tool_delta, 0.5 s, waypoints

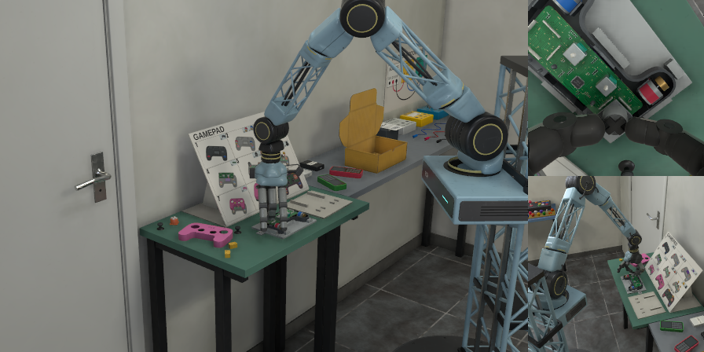R 24 831 1972, 0 100 -1, 10 -1 -99, 17, tips 0 -22 158, 30 100 173, 0 18 161, -30 101 173. Camera 1683, 0 34 94, 100 -1 0

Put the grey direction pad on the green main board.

R500501509501501499485t500504498i500500500m500495498r500500500
